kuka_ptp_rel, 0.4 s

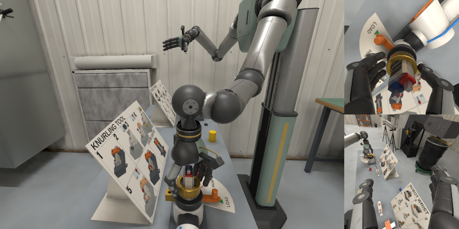R joints 21 48 -1 129 -66 2 149, 506 -119 505, 42 83 -37, 91 -37 21, 126, tips 0 -75 145, 23 74 147, 0 74 147, -23 74 147. L joints 21 20 61 68 -57 -101 -144, 407 638 139, 0 -1 -100, 74 68 -1, 72, tips 0 46 145, 23 -44 147, 0 -44 147, -23 -44 146. Torso joints 919. Base. Camera 405 993 475, 11 -93 -35, -99 -11 -3

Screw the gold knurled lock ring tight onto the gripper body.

L: PTP_REL {A1 -2.50, A2 -2.05, A3 -4.00, A4 4.67, A5 20.40, A6 0.80, A7 29.79}
L: GRIP(71.0)
